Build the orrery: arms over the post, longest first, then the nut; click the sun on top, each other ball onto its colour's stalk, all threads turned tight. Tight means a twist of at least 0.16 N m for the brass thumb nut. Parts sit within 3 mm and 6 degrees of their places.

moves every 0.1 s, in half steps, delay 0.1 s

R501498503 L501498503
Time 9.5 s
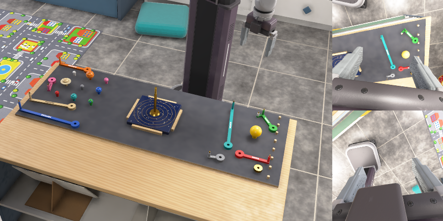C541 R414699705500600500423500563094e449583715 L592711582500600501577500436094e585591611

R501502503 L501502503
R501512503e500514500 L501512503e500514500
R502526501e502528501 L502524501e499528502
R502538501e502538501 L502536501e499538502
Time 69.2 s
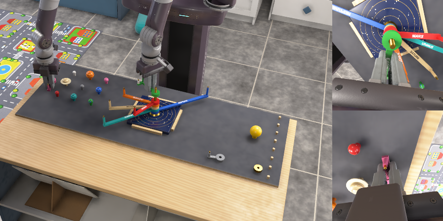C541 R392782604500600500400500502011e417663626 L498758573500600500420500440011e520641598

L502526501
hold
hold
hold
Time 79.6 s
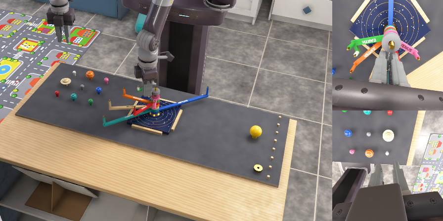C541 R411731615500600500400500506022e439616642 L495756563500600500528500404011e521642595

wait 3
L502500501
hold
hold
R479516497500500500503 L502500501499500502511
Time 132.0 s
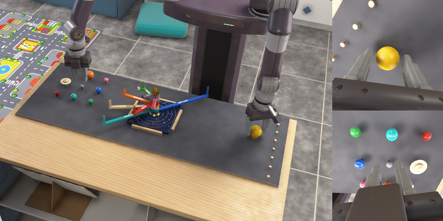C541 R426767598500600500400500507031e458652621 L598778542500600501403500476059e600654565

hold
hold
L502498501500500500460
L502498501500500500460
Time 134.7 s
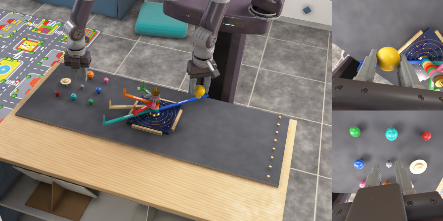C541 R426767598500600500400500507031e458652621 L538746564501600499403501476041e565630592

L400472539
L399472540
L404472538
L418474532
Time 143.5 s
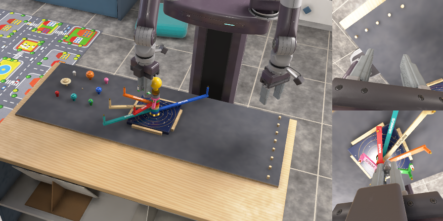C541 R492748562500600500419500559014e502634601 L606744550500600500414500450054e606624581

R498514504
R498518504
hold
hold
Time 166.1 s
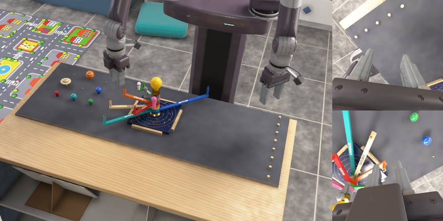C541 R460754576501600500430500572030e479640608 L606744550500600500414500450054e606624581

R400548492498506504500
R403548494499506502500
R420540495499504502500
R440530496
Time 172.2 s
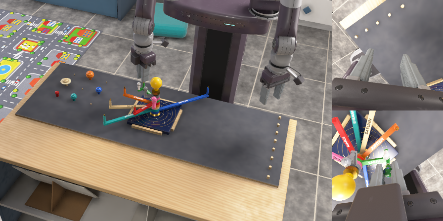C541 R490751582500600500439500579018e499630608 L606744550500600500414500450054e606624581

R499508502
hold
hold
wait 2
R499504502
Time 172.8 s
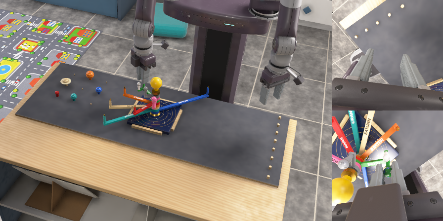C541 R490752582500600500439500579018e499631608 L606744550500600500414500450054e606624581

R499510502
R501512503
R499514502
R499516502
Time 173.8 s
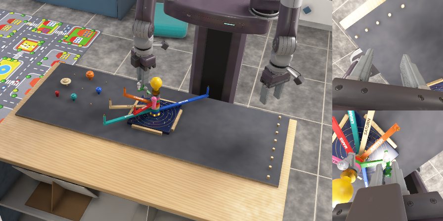C541 R490752582500600500439500579018e498631607 L606744550500600500414500450054e606624581

R499496502
hold
hold
R501492503
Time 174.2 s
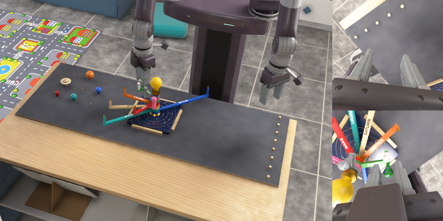C541 R490752582500600500439500579030e499631608 L606744550500600500414500450054e606624581

R497472501
R488452501500496500500
R456454504500490500500
R422470505500486500500
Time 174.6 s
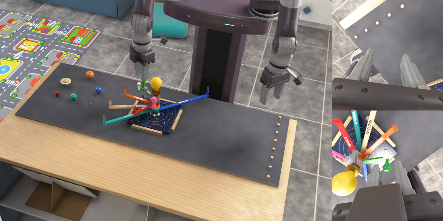C541 R486744582500600500436500577030e497625612 L606744550500600500414500450054e606624581

R404494505500486500500
R400512505500486500500
R398522505500484500500
R400528505499484502500
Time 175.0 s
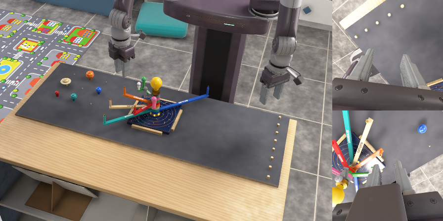C541 R465746582501600500428501569030e484629614 L606744550500600500414500449054e606624581

R402530506499486502500
R402532506501486503500
R403532505501484503500
R404532505499484502500
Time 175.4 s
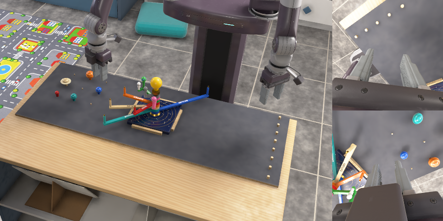C541 R444752583501600500421500561030e472640614 L606744550500600500414500450054e606624581

R403532505499484502500
R403532505498484504503
R403532505498486504500
R403532505499486502500
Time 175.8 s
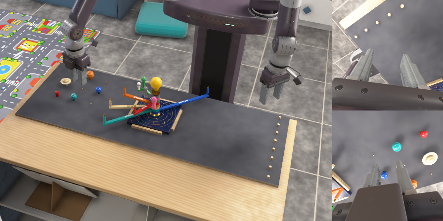C541 R422759584501600500414500551033e460653616 L606744550500600500414500450054e606624581

R403532505499484502500
R410530503499486502500
R445518505499492502500e477560507
R480506504e489514499 Le499500497
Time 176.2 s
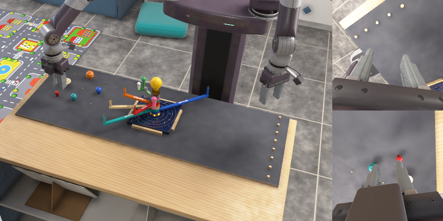C541 R405765585501600500410501543033e452670618 L606744550500600500414500450054e606623581

R497500501498498504500e496498498
R484506501499496502500e495522502
R468508502499494502500
R478510505
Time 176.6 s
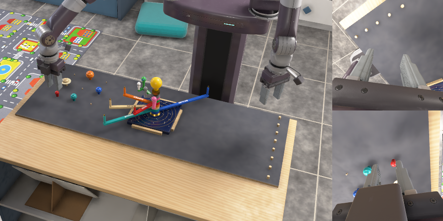C541 R401766585500600500409500541033e451675619 L606744550500600500414500450054e606624582

R492502503
hold
hold
hold
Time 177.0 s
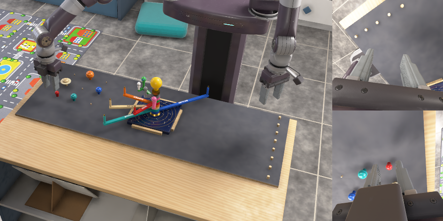C541 R400767585500600500409500540033e450676619 L606744550500600500414500450054e606624582

hold
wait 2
R506514512
R511532523
R512544526
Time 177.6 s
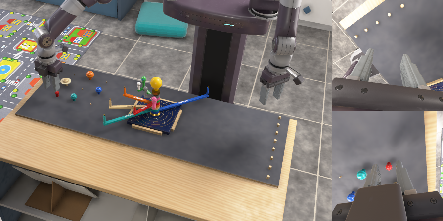C541 R401771587500600500409500540033e450677620 L606744550500600500414500450054e606624582

R510544520
R507540512
R503530504
R502516501
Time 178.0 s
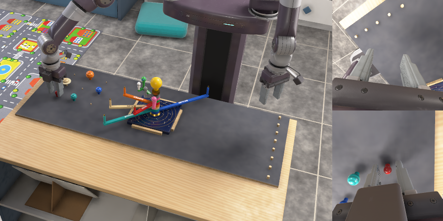C541 R402779590500600500409500540033e450683621 L606744550500600500414500450054e606624582

hold
hold
R504496502500500500467
hold
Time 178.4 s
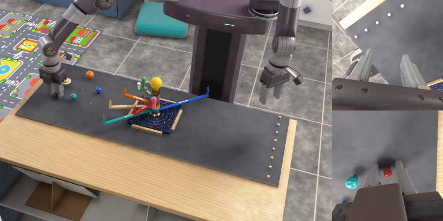C541 R402780590500600500409500540019e450684621 L606744550500600500414500450054e606624582

hold
hold
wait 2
R502474501
R504448500
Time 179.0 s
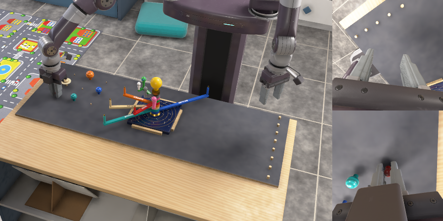C541 R402778590500600500409500540015e450681621 L606744550500600500414500450054e606624582

R520426490
R542416478
R563424466
R579438456
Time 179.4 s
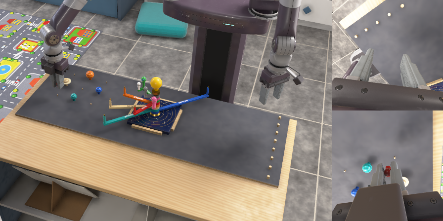C541 R409763585499600499409499540015e453661617 L606744550500600500414500449054e606624582

R588458451
R594470447501500498500
R597478444
R595484445
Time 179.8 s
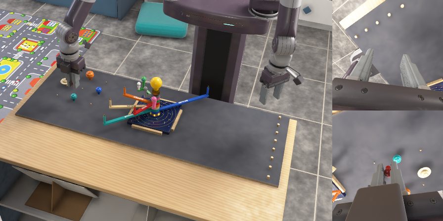C541 R428756574499600500409499540015e464650609 L606744550500600500414500450054e606624582

R595486445
R597488444
R595486445
R595486445
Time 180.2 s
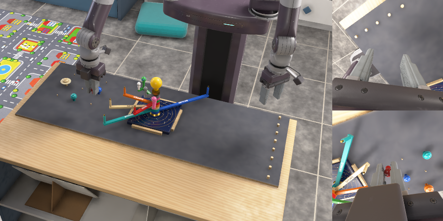C541 R449753562499600500409499540015e476646602 L606744550500600500414500450054e606624582

R595488445
R595488445
R595488445
R589488447
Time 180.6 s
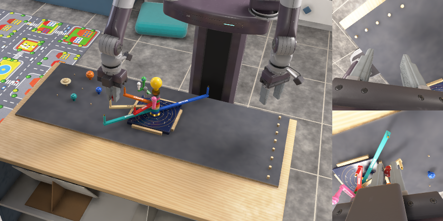C541 R469751549499600500409499540015e489645595 L606744550500600500414500450054e606624582

R573490457
R555492469
R529494485
R508498497500500500500
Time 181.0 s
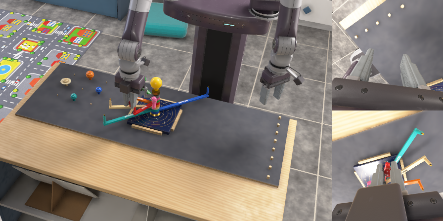C541 R481750542500600500409500540015e496646592 L606744550500600500414500450054e606624582

hold
R499498502
hold
hold
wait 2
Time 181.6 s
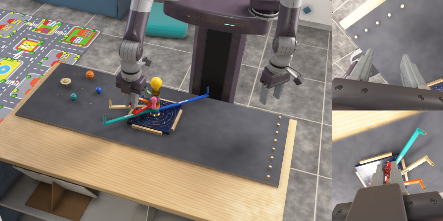C541 R481750542500600500409500540015e496646592 L606744550500600500414500450054e606624582

hold
R499498502
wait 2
R505502518
R510506531
R509510527
R507512517
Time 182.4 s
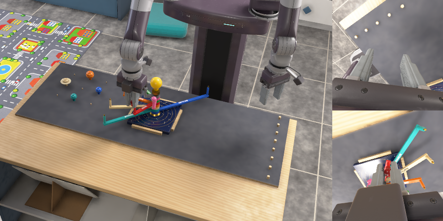C541 R482751546500600500409500540015e496644593 L606744550500600500414500450054e606624582

R505516509
R500516504
hold
hold
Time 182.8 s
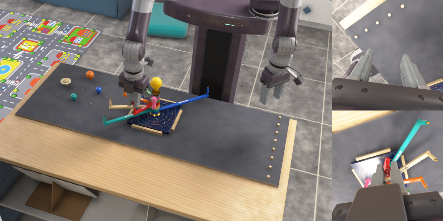C541 R483753547500600500408500540015e496645592 L606744550500600500414500450054e606624581

hold
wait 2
R499506502
R497500501
R500498500
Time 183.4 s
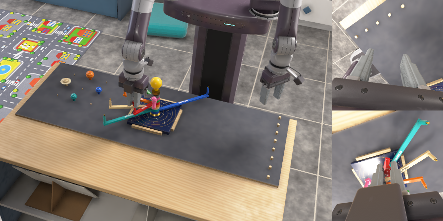C541 R483753547500600500408500540015e496645592 L606744550500600500414500450054e606624581

hold
R503498504 L501498503
R504498506
R502500505
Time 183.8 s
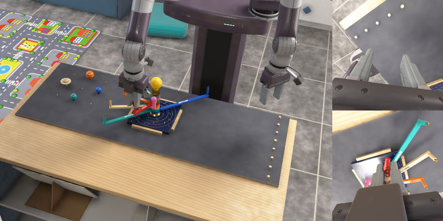C541 R483753547500600500408500540015e497644593 L606744550500600500414500450054e606624582

R500500504
R497500505
R496502505
R494502504
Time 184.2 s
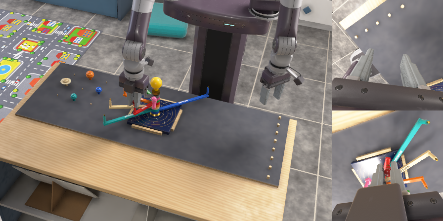C541 R483753547500600499409500540015e496644593 L606744550500600500414500449054e606624582

R495500502
R496500500
R496502498
R498502499
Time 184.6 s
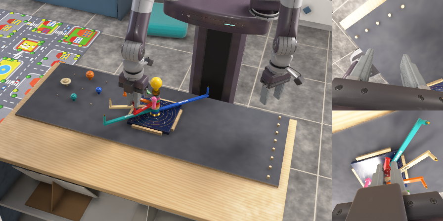C541 R483753547500600500409500540015e496645592 L606744550500600500414500449054e606624582

R499502502
hold
R499504502
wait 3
R497502501
R498500499
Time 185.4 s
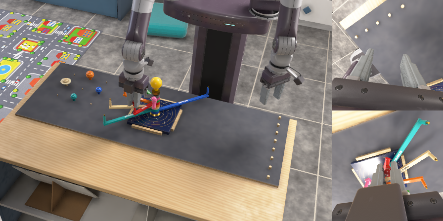C541 R483753547500600500409500540015e496645592 L606744550500600500414500450054e606624581

R500500500
R502500501
R504500502
R503500504
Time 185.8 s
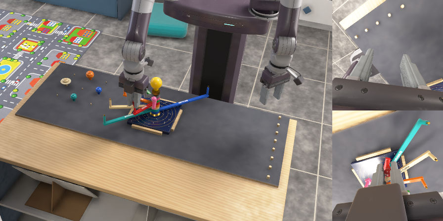C541 R483753547500600500408500540015e497645592 L606744550500600500414500450054e606624582

R502498505
R501498507
R500500509
R498502508
